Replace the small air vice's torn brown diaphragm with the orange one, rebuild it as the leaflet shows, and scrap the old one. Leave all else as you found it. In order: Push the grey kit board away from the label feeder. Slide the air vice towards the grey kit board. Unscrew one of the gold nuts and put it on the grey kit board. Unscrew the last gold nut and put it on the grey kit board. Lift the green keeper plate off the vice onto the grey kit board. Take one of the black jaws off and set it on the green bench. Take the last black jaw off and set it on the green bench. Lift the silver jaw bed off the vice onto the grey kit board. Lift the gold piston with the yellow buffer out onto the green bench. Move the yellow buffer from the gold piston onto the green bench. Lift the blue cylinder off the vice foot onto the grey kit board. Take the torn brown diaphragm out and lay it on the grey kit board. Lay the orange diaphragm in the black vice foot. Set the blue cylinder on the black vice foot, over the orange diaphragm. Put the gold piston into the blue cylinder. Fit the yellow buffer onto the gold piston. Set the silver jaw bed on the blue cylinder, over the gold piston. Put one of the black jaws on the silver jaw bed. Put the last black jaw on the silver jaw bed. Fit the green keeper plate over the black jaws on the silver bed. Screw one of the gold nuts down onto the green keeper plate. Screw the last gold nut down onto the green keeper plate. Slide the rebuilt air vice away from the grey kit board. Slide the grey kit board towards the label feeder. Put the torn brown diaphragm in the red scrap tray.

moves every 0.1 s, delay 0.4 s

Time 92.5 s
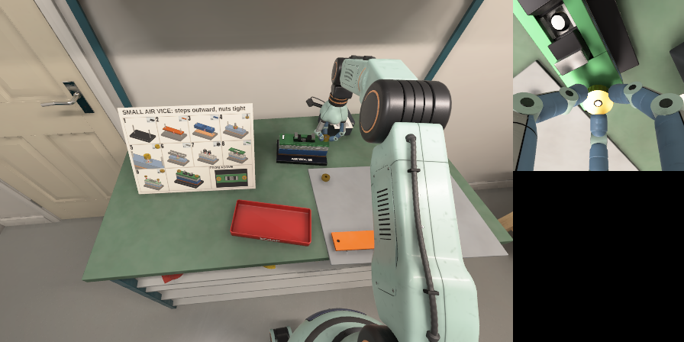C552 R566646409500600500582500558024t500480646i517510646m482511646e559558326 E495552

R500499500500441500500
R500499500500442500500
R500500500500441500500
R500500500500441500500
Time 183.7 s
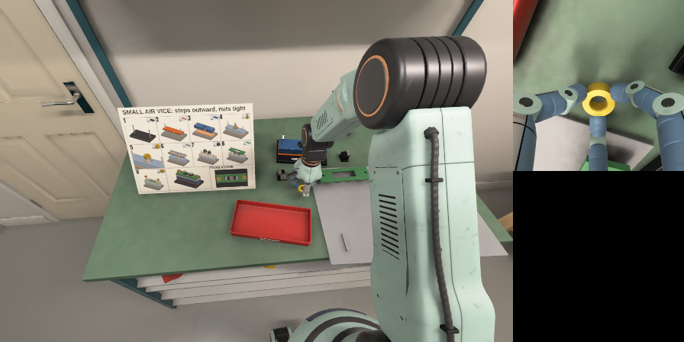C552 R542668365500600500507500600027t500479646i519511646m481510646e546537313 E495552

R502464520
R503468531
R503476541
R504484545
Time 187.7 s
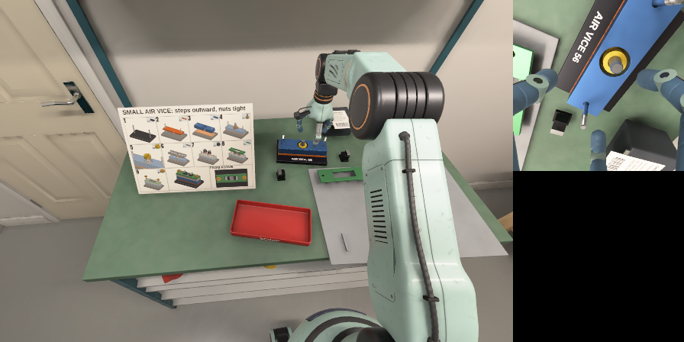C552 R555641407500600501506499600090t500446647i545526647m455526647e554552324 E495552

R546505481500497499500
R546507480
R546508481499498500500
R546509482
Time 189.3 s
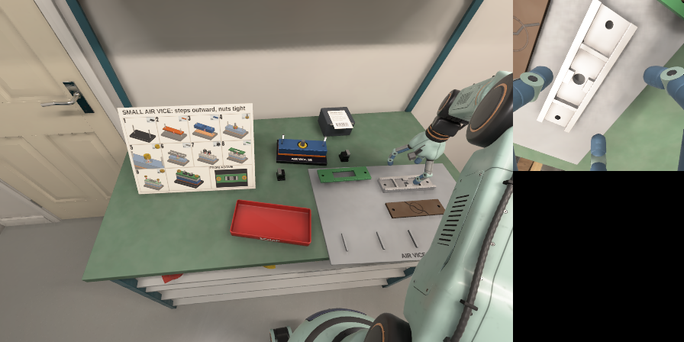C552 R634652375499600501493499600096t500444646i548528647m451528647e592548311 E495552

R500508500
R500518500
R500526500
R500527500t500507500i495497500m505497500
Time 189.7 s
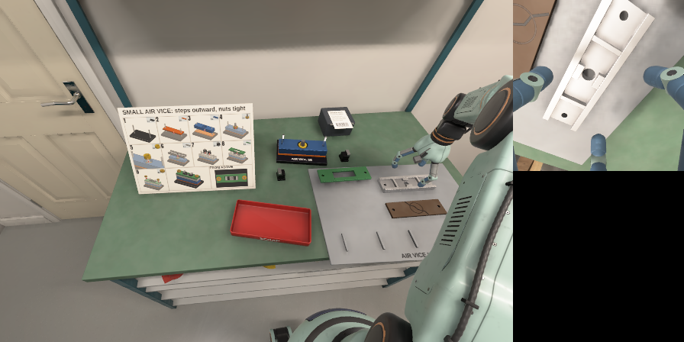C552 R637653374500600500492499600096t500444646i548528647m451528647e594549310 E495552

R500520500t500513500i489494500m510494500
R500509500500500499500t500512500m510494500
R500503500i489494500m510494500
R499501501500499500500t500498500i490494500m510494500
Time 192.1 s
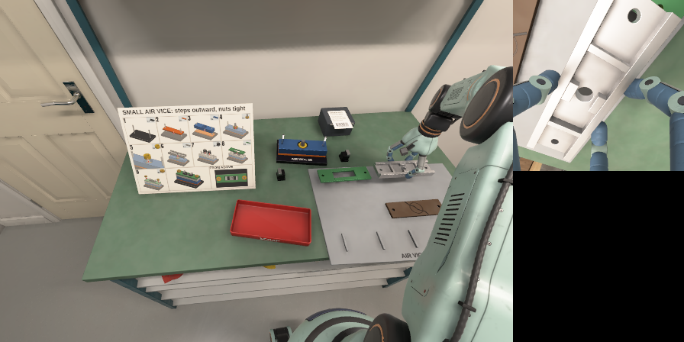C552 R625648379500600501494499600062t500452647i529518646m471518646e589546311 E495552

R455491520
R455493520500502501500
R455494520500502501500
R456496520500502500500
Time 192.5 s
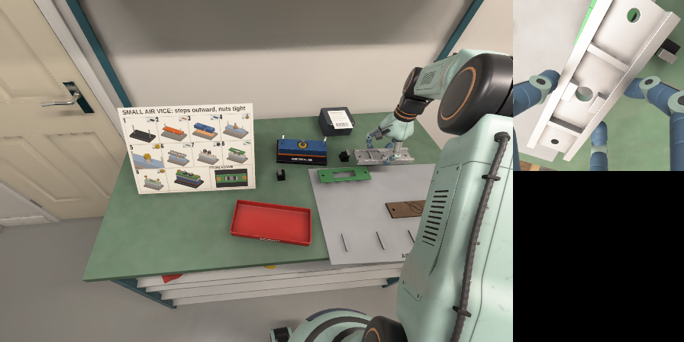C552 R606641387501600501497499600062t500451647i529518646m471518646e578543313 E495552

R455497520500502500500
R455497520500502500500
R456498520500503500500
R455499520
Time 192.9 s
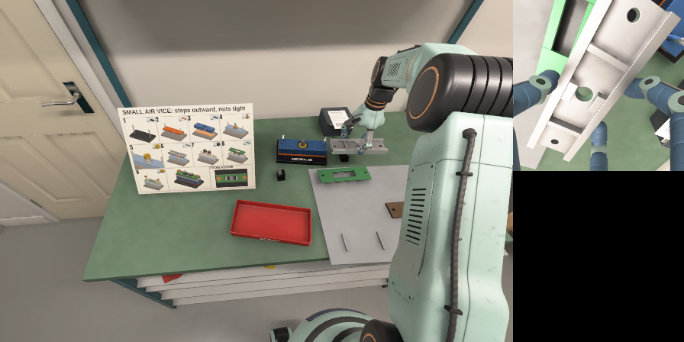C552 R586639396500600501500499600062t500451647i529518646m471518645e569544317 E495552

R456500519501502501500
R457500519501502501500
R463501516500502500500
R473501512
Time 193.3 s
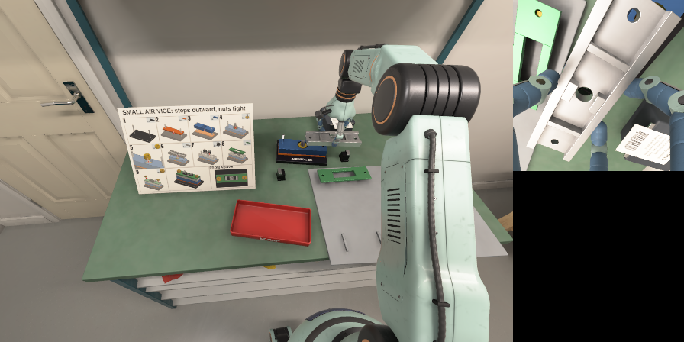C552 R566638405501600501504499600062t500451647i529518646m471518645e560549322 E495552

R485500507
R494499502
hold
hold
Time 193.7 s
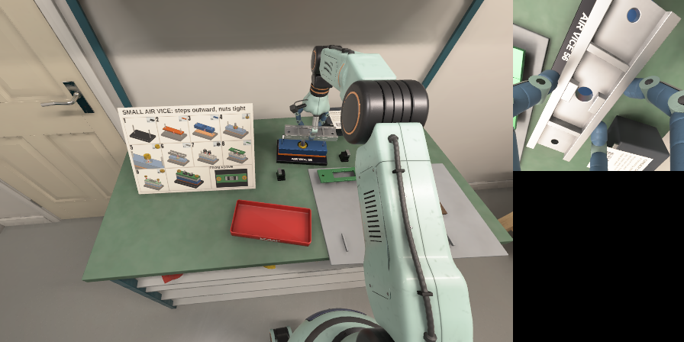C552 R549639412501600501507499600062t500451647i529518646m471518645e551558327 E495552

hold
R501503501499501500500
R501507501498501500500
R500509501
R500507500
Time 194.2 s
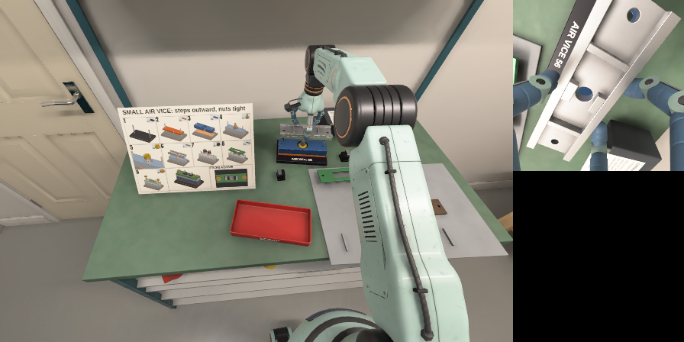C552 R546639414501600501507499600062t500451647i529518646m471518645e549561328 E495552

hold
R500500499i488493496m511493496
hold
hold
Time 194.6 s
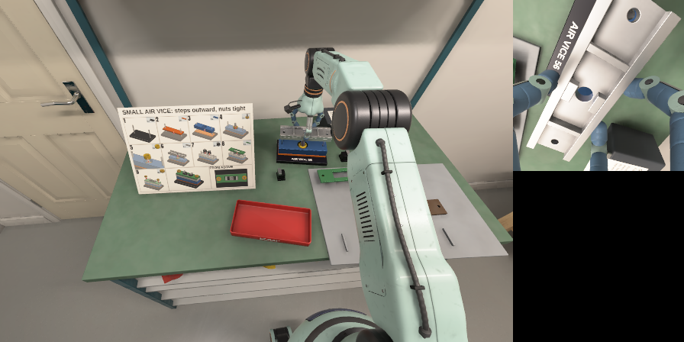C552 R546642414500600499508501600062t500451647i529518646m471518645e549564329 E495552

R500504500i493491497
R500511500i495490497m506490497
R500517500
R500519500
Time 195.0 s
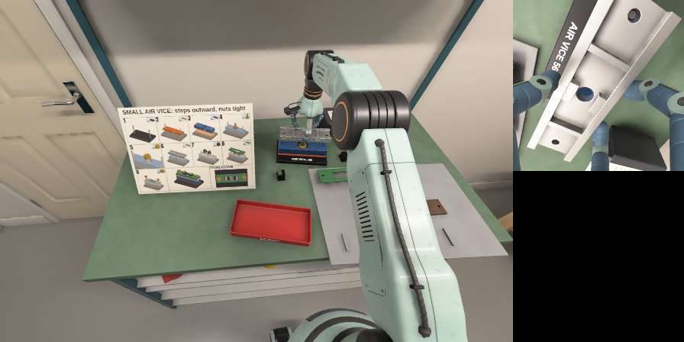C552 R546643414500600499508500600059t500452647i525519645m474519645e549564329 E495552

R501517500
R501513500t500513498i496494498m504494498
R500507500t500505500i499497500m501497500
R500502500t500499500i501500500m499500500
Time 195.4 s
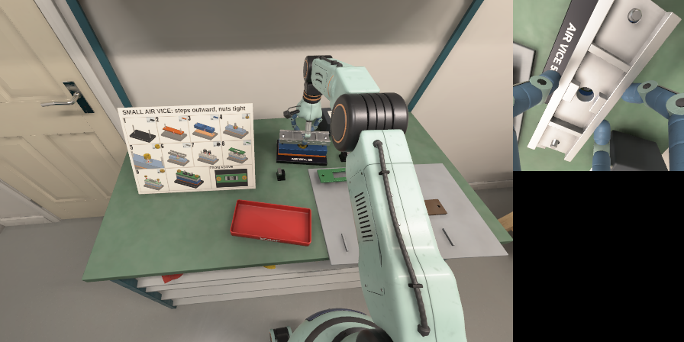C552 R546648414500600499508501600057t500452647i524519645m475519645e549566330 E495552

Rt500497500i503502500m497502500
R500501500t500495500i505502500m495502500
Rt500485499i524510501m477510501
Rt500489499m478509501
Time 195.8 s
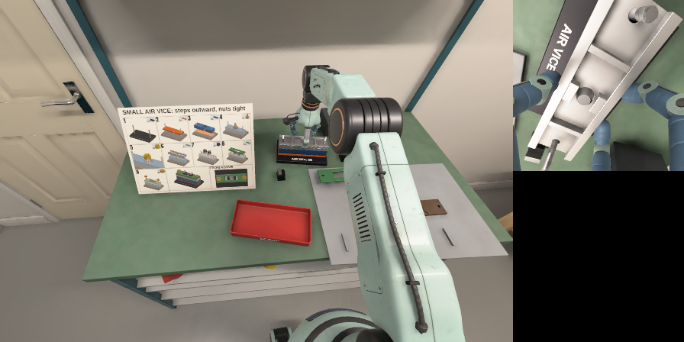C552 R546654414500600499508501600058t500452647i524519645m475519645e549569331 E495552

Rt500497500i516506501m484506501
Rt500505500
R500499500i502500500
R500492500
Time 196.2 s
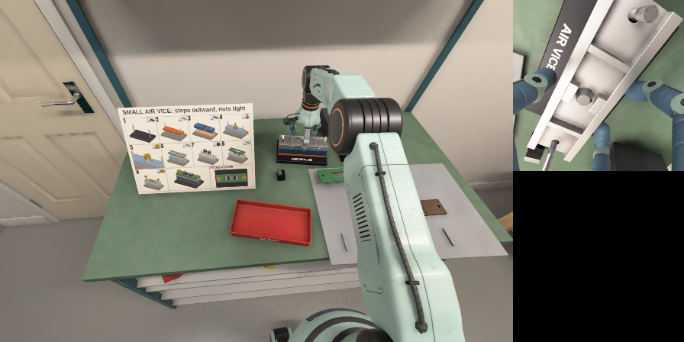C552 R546654414500600499508501600074t500444647i532523646m467523645e549569331 E495552

R500482500
R498470498
R495464493500499500500t500506500i495496500m505496500
R489469484500497500500t500512500i490493500m510493500
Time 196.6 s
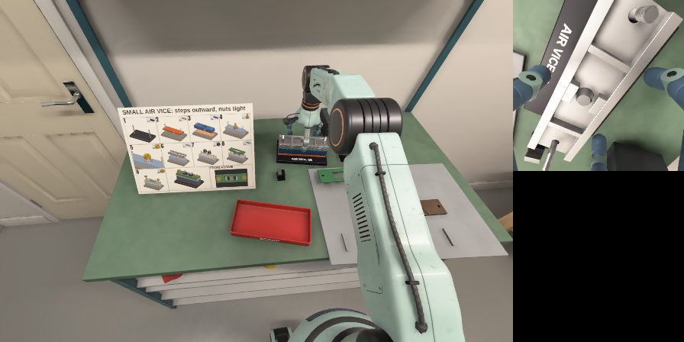C552 R546654414500600499508501600097t500443647i548529647m452529646e549569331 E495552

R482481474500496500500i489493500m510493500
R477496467500495500500t500511500i489494500m510494500
R475508464499494500500t500511500i490494500m510494500
R475516464499494500500t500511500i490494500m510494500
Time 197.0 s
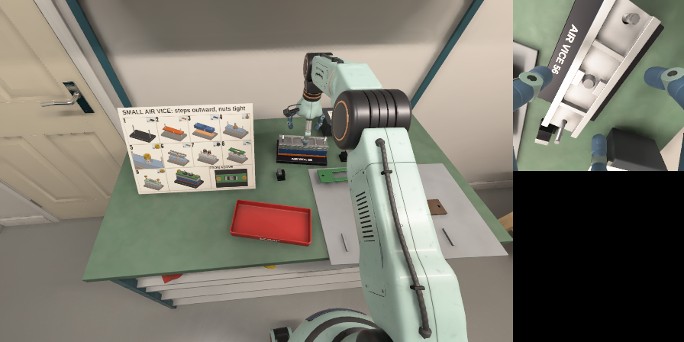C552 R545643413500600500507500600095t500445646i548528646m452528646e549562328 E495552

R476520465500494500500t500512500i490494500m510494500
R477523467500494501500t500503499i496498499m505498499
R480523470500495501500t500504500i497498500m503498500
R485518477500497500500t500504499i495497499m505498499
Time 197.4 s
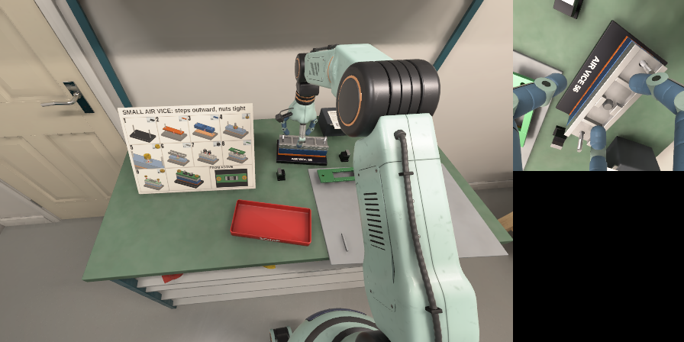C552 R536640400501600500500500600065t500460647i534520647m465520647e544546320 E495552

R489512485499498500500t500509498i489494497m511494497
R495507493t500501500i498499500m502499500
Rt500505499i494497498m506496498
Rt500497502i505503502m495503502
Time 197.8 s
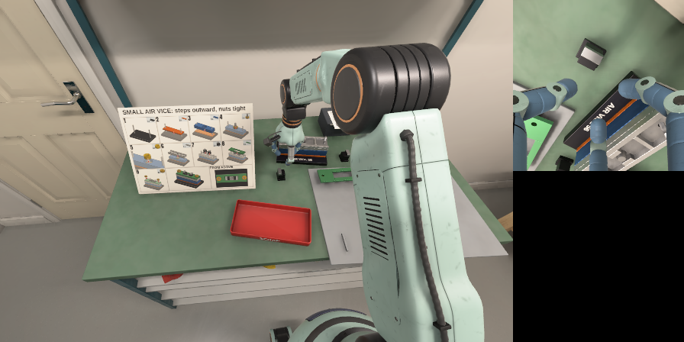C552 R526650385500600501491499600046t500468646i527515646m473515646e540539314 E495552

hold
R500501500m495503502
R500507500
R500514500
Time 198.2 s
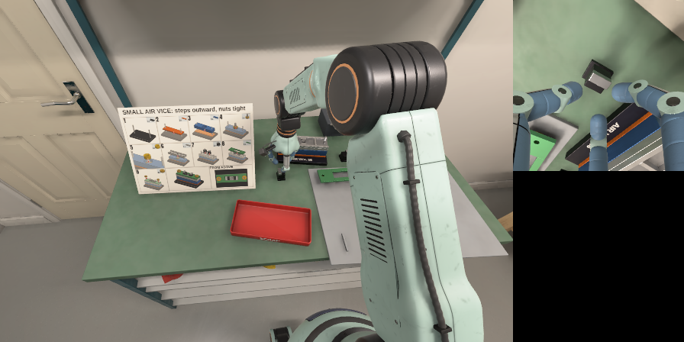C552 R523653381500600500489500599033t500474645i520512645m479512645e538539313 E495552

R500520500
R500522500
R500519500
R500513500t500506500i496498500m505497500
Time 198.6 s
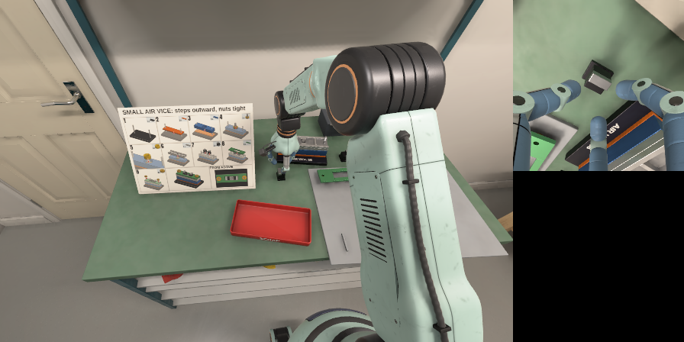C552 R523655381500600500490500599040t500472647i524514646m475514647e538540314 E495552

R500507500
Rt500506500i496497500m505497500
R500500500t500504500i496497500m505497500
Rt500501499i499500499m502499499
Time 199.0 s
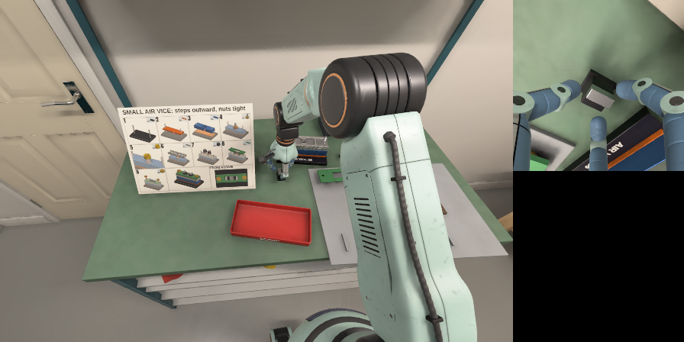C552 R523663381500600500490500599041t500472647i524514647m475514647e537544317 E495552

Rt500504498i496498498m505497497
Rt500507497i493496497m508495496
R500500500t500506498
hold
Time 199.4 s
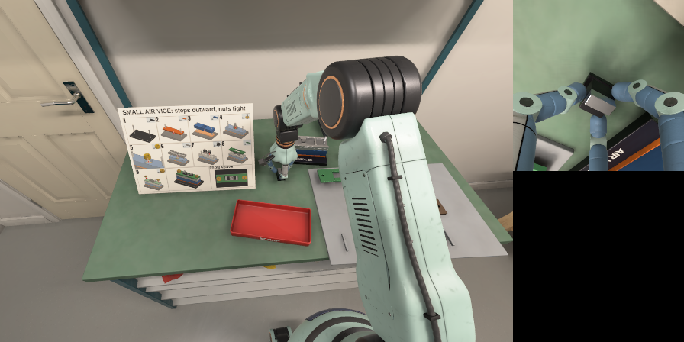C552 R523665381500600500490500599030t500478647i520511647m480512647e537545318 E495552

R500499500m507497497
R500495500
R501488501i493497497
R503477505501501499500
R506468512502502498500
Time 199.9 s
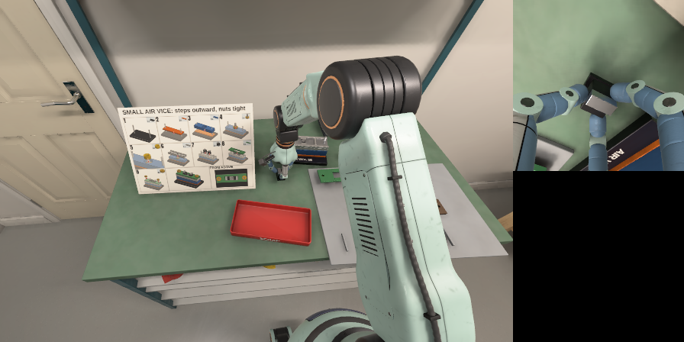C552 R523665381500600500490500599026t500480646i519511646m481510646e537545318 E495552

R511466521503504498500t500505498i492496497m508497497
R515468529504505497500t500506497i491496496m509496496
R518472533504506496500t500507497i490495496m511496496
R518475535504507495500i490495495
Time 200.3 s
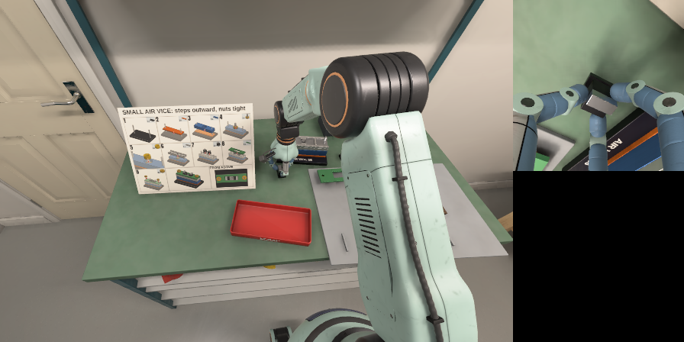C552 R524660382501600500490500600026t500480646i519511646m481510646e538543316 E495552

R518478535505507495500
R518481534505506496500i489495495
R514487526504504497500
R510491518504503497500
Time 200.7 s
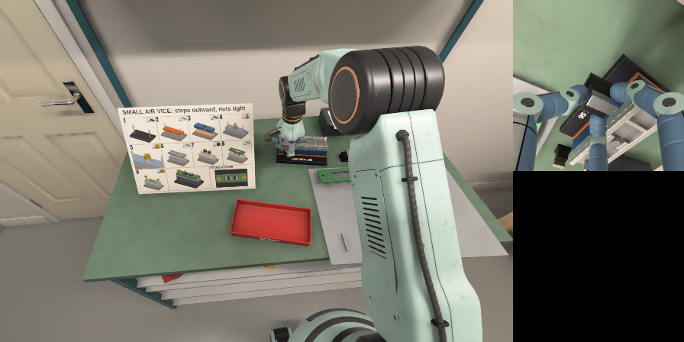C552 R530646394505600506497495600025t500481646i519510646m482510646e540541316 E495552

R504495509
hold
R500500500500500500500
hold
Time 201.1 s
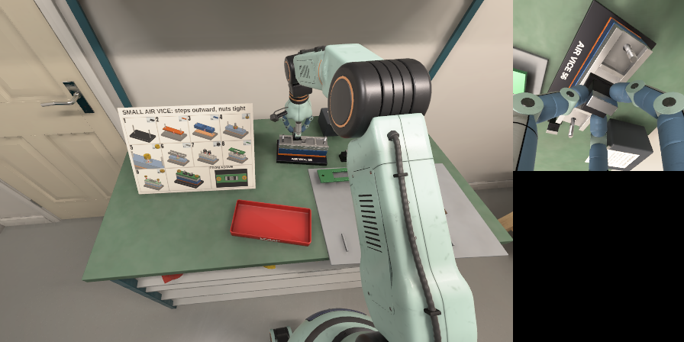C552 R537638408512599511506489599025t500481646i519510646m482511646e542547320 E495552

R500501500
R500507500501501501500
R501514499
R501518499501501501500
R501517500502501501500
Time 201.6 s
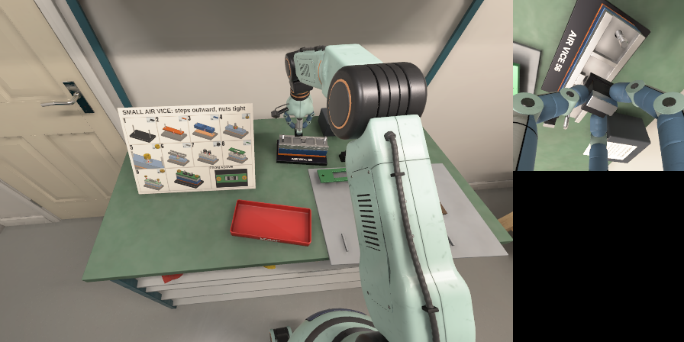C552 R539637410513598512507487599025t500481646i519510646m482511646e542549321 E495552

R501512500501501501500i489496495
R500506500
R499502500
R499501499
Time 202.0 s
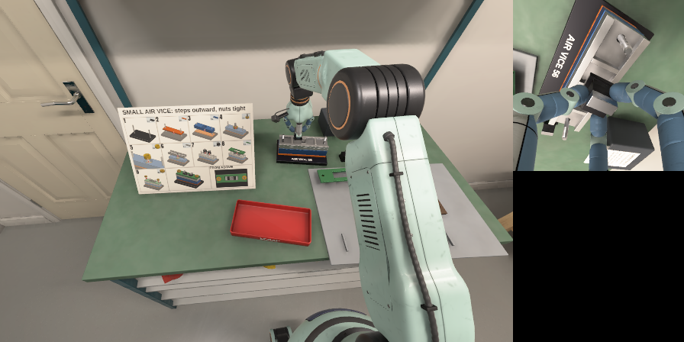C552 R539642410512598513509486599025t500481646i519510646m482511646e542550322 E495552

R498500498
R498500498
R500501499499500501500
R501502501498500503500
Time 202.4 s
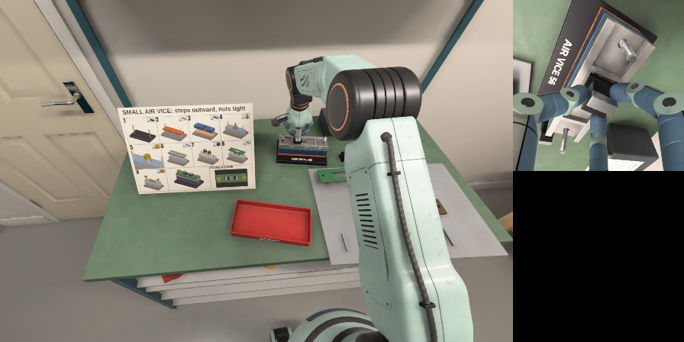C552 R539646410511598514510485598025t500481646i519510646m482511646e542551322 E495552

R501503502496500504500
R502503502496500505500
R503503502496500506500
R503503502495499506500
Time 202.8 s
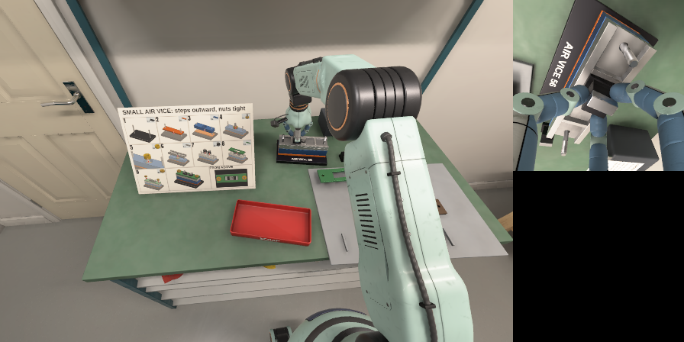C552 R538646410511598514510485598025t500481646i519511646m482511646e542551323 E495552

hold
R500500500499500501500
R500500500
R500500500t500505498i488496495m512496495
